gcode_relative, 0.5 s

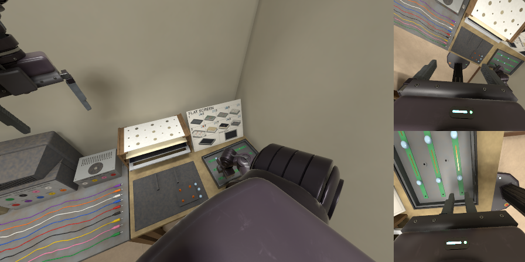R 259 -403 72, 5 -9 -99, -93 35 -8, 24. L 510 24 604, 0 0 -100, 0 -100 0, 110. Base. Head -43 47. Camera 112 -56 806, 50 -46 -73, -68 -73 0

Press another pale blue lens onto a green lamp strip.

T1 G91 G1 X9.1 Y121.5 Z-6.6 A3.5 B2.0 C-0.8 S24.4
T2 G91 G1 X1.0 Y0.2 Z-0.4
